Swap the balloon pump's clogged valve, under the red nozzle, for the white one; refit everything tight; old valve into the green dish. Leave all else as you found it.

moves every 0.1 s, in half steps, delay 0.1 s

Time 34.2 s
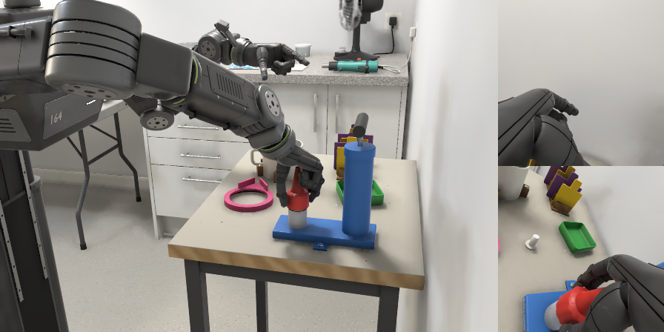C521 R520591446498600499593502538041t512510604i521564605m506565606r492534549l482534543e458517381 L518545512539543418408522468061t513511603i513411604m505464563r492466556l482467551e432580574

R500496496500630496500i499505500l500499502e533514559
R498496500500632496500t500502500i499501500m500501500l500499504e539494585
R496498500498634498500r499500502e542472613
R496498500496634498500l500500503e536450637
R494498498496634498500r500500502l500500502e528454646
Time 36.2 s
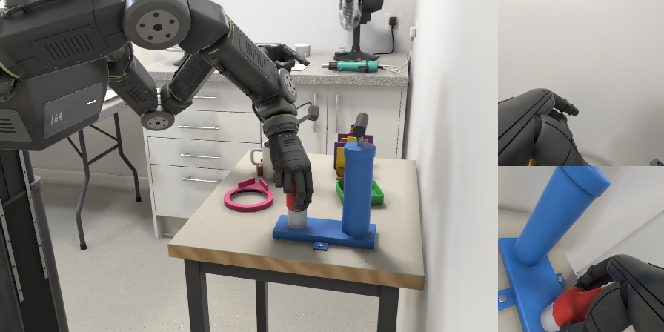C521 R519591445499600499535500406032t513513604i520559605m505558605r492534553l482533548e466506425 L518545513539543418408522468061t513511603i513411604m505464563r492466556l482467551e432580574

R500498502502370500500r500500498e488514368
R498498504502368500500r500500498l500500498e480536360
R498498502502370498500e472540364
R498498502502370498500t502520496i498487497m500489496r500500498l500500498
R498498502502370500500
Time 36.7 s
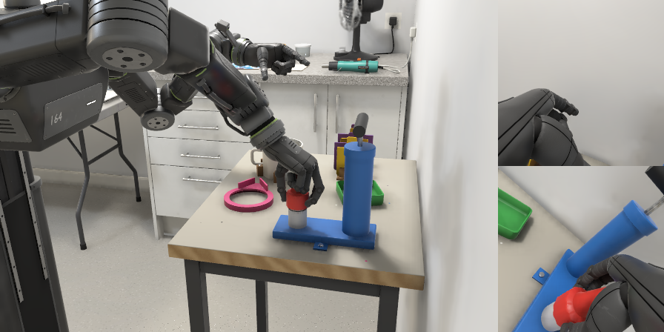C521 R520591446500600499599500485032t512514604i520560605m505558605r492534551l482533545e463510392 L518545512538543418408522468061t513511603i513411604m505464563r492466556l482467551e432580574

R496500502502372500500
R494500500502386500500r500501498l500501499
R494500500502402500500
R496500500502418500500t502516497i499489497m500491497e494524478
R498498500502442498500t501506499i500495499m500496499r500500501
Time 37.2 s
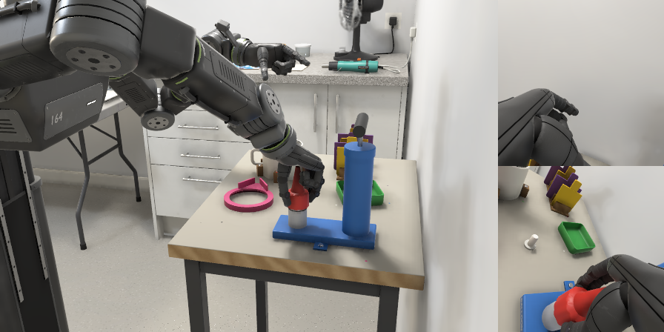C521 R520591446500600499578501562032t511514604i520560606m505559605r492535548l482534544e459508384 L518545512539543418408522468061t513511603i513411604m505464563r492466556l482467551e432580574

Rt501500500i500501500m500501500l500499501e496548474
R496500498502488500500t500499500i500502500r500499501
Rt500499500i500502500m500502500
Rt500498500i500502500m500502500
Rt500495500i500505500m500506500r500500501
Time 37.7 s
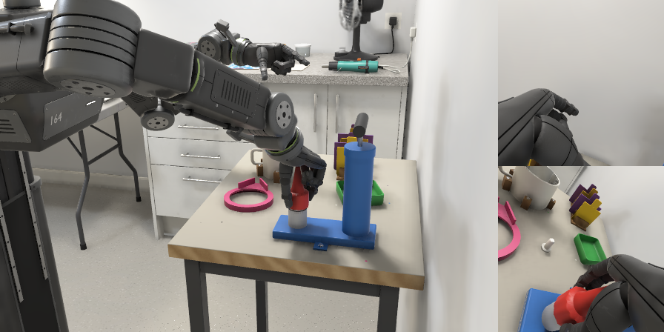C521 R520591446500600500569500572038t512512604i520563606m505561606r492534549l482533545e458514381 L518545512539543418408522468061t513511603i513411604m505464563r492466556l482467551e432580574

Rt500496500i500505500m500508500r500500503l500500501
R498498498t500499500m501506500l500501503
R498498498500514500500t500502500m501502500r500500503
R496500498500542502500r499501503l500500503e502484508
R496500498500568500500e502502502
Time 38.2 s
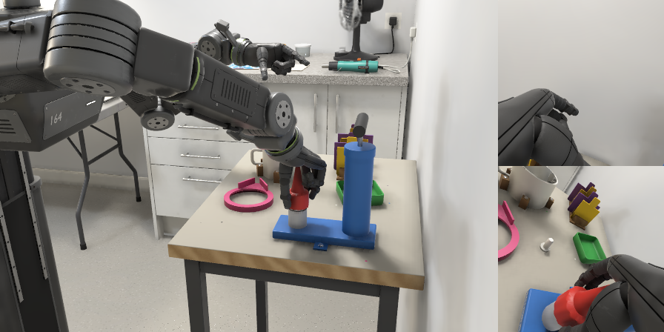C521 R520591446500600500572500569045t512510604i520568606m505568606r492534553l482533547e458514381 L518545512539543418408522468061t513511603i513411604m505464563r492466556l482467551e432580574

R498498498500592500500r500500502l501499502
R500496498500612498500l500500501
R502496498500626496500l500500501
R500496498500632496500e535514567
R498498500498632496500e537500587
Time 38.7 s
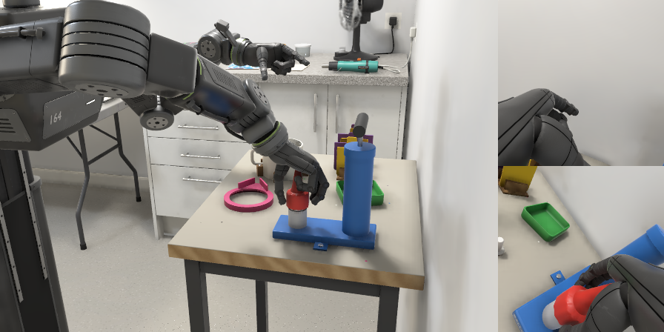C521 R520591446499600501600501492044t512511604i520568606m506568606r492534555l482533550e461516387 L518545512539543418408522468061t513511603i513411604m505464563r492466556l482467551e432580574

R494498500498632498500e538472617
R494498498496632500500e532456640
R494498496496634500500e522458646
R494498498496634500500e512470654
R492498498496634500500e499476664
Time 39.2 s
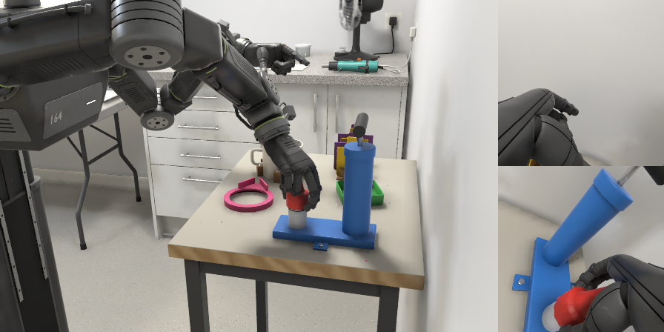C521 R520591445500600500548501413045t512511604i520568606m506568606r492534555l482533550e467510414 L518545512539543418408522468061t513511603i513411604m505464563r492466556l482467551e432580574

R494494502498610500500i500495500m500494500e492488642
R498490504500566498500t501501500
Ri500495499m500494499
R498494498t501500500i500494499m500494499
Ri500495500m500494500
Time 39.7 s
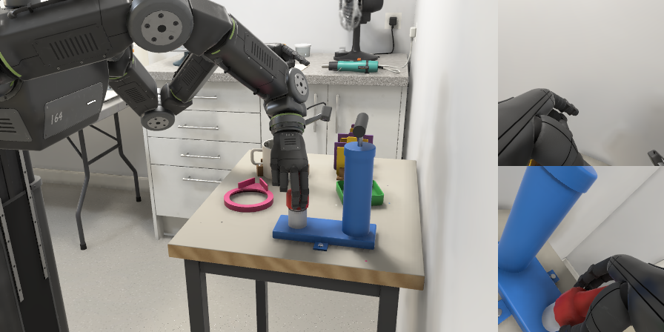C521 R519591446500600500502500400038t512511604i520562605m506562605r492534555l482533550e466508431 L518545512539543418408522468061t513511603i513411604m505464563r492466556l482467551e432580574

R498496500500498500500
R498498500500496500500t500501500i500501500m499500500
Rt500510499i500498499m499497498
R496500500500474500500t501518498i499493499m500492497r500500498l501500498e502496476
R498500498500434500500t502522496i499490498m500489496e503488438
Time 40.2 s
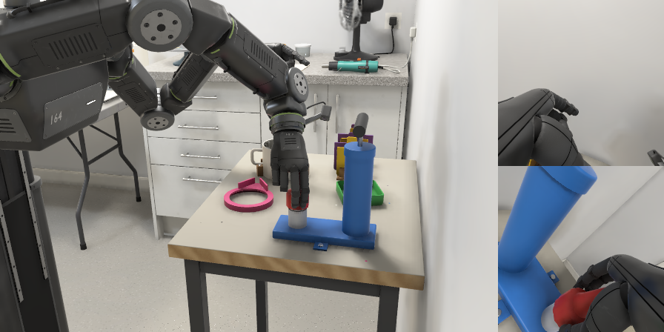C521 R519590446500600500506500400034t513513604i520560605m505559605r492534555l482533549e466507430 L518545512539543418408522468061t513511603i513411604m505464563r492466556l482467551e432580574

R498500498500398500500r500500497e502490398
R500498498502378500500t501522495i499488497m500488496l501500498e498496376
R500498500502370500500t500522495r500500498e492502374
R500498502502368500500r500500498l500500498e484522362
R500498502502368500500r500500498l500500498e478540362
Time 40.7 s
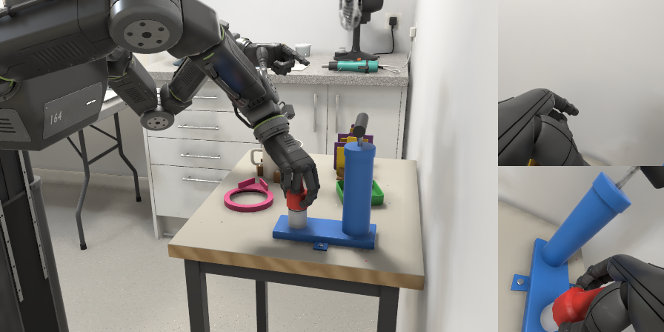C521 R520590446499600500579500439032t513514604i520559605m506558605r492534551l483533546e466506406 L518545512539543418408522468061t513511603i513411604m505464563r492466556l482467551e432580574

R498500502502370500500
R498498502502370498500r500500498l500500498
R496500502502370500500
R496500500502378500500
R494500500502392500500m499488496r499501499l500501499
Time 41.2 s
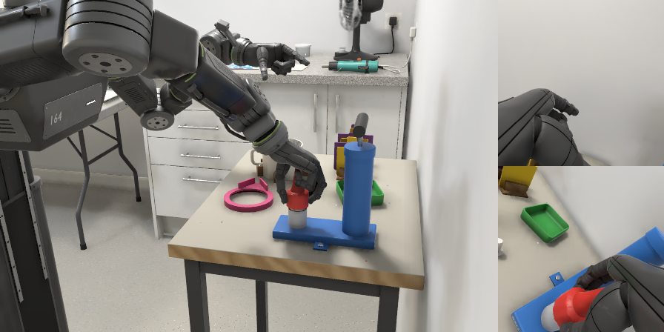C521 R520590446499600499598501521032t512514604i520559605m506559605r492534549l482533544e461509388 L518545512539543418408522468061t513511603i513411604m505464563r492466556l482467551e432580574

R496500500502408498500e492508480
R496498500502426498500t501513498i499493499m500492498r500500499e494542470
R496498498502452498500t501502500i500499500m501498500r501499500l500499500
R496500498502488500500t500499500i500501500m501501500r501499501e496534480
R496502498500530502500t500499500i500501500m500501500e498520490
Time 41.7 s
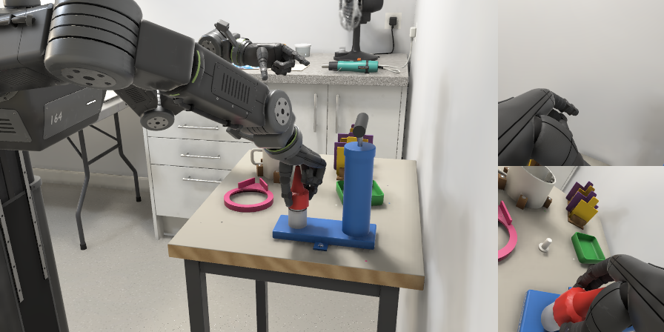C521 R520590446500600499571500571035t513513605i521561606m506560606r492533548l482533543e458513381 L518545512539543418408522468061t513511603i513411604m505464563r492466556l482467551e432580574

R496502498500564502500t499498500i500501500m500502500e500526492
R498500496500590500500t500497500i500502500
R500500494502612498500t500496500i500506500m500506499r500500501l500500502
R500498496502626496500t500499500i499507500m500506499r499500502
R500498496500632496500m499505499r499500504l500500505e535508567
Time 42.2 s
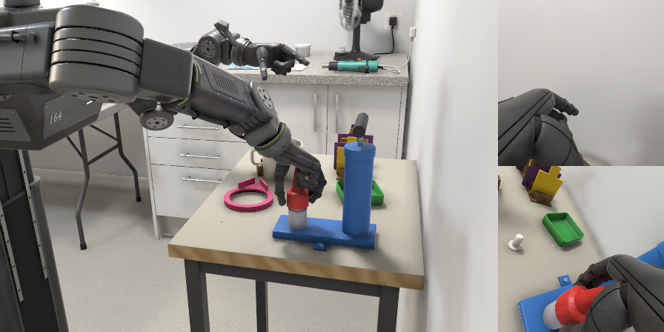C521 R520591446498600500597502524043t512510605i521566606m506565606r493533550l482533544e458517381 L518545512539543418408522468061t513511603i513411604m505464563r492466556l482467551e432580574

R498496500498634498500i499501500m500501500e542486597
R496498500498634498500e540462619
R496498498496636498500m500499500r500500502e534450641
R496496498496636498500t501501500l501500501e524456646
R496496496496634500500e512460656
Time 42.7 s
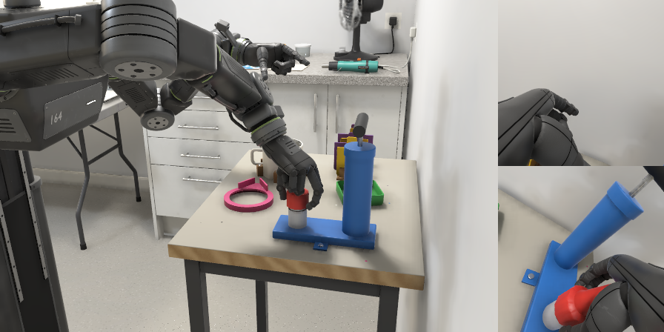C521 R520591446499600501566501425045t512510604i520568606m505568605r492533554l482533549e467511406 L518545512539543418408522468061t513511603i513411604m505464563r492466556l482467551e432580574

R494496498496634500500r500501501l500500501e501472664
R496494500498614498500t500505500i500495500m500495500e492482650
R500490504498572496500t500501500
Rt501500500i500495500m500495500
R500492498t501499500i500494500m500495500
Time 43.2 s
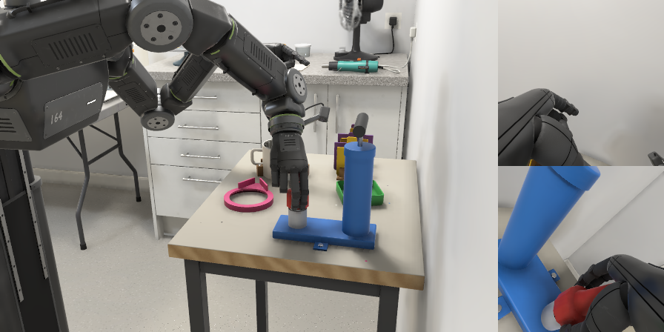C521 R519591446499600500504500400039t512512605i520564606m505564605r492534555l482533550e466507430 L518545513539543418408522468061t513511603i513411604m505464563r492466556l482467551e432580574

R498496496500500500500i500494500m500495500
Ri500494500m500495500
R498498500500496500500i500499499m500495500
Rt500508500i500495499m500497499
R496498500500480500500t501516498i499491498m500494498r500500498l501501498e502496484
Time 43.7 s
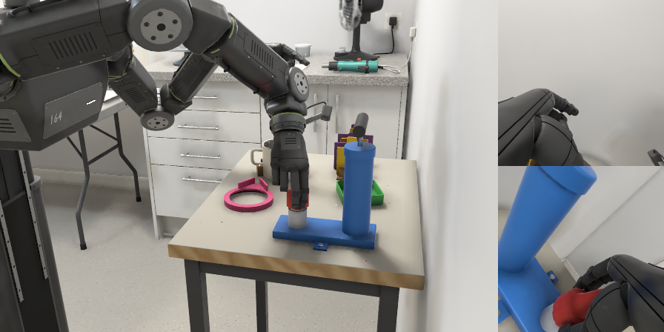C521 R519590445499600500503500400036t513511605i520560606m505559606r492534555l482533550e466507431 L518545512539543418408522468061t513511603i513411604m505464563r492466556l482467551e432580574

R498500500500446500500t501523495i499487497m500490496e501488452
R498500498500412500500r500500498e501484416
R498498498502392500500t501522495i498486496m499488496r500500498l500500498e500494388
R500498500502386498500r500500498e496500384
R500498500502384500500t500522495r500500498l500500498e490510380
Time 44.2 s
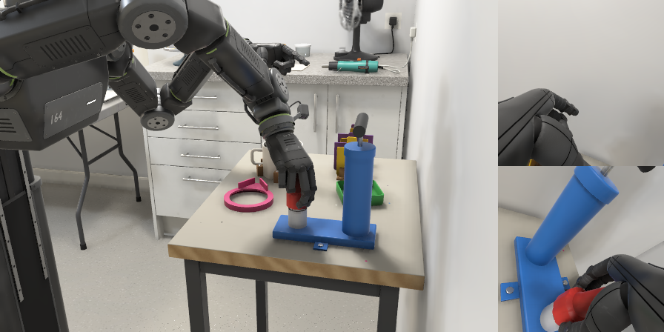C521 R520590445499600499551500414032t514514605i520559606m505558605r492534552l482533547e466505420 L518545512539543418408522468061t513511603i513411604m505464563r492466556l482467551e432580574

R498498502502382500500e484528374
R498498502502382500500r500500498l500501498e478542372
R498498500502384498500
R496498500502384498500
R496498500502402498500m501489496r500501498l500501498
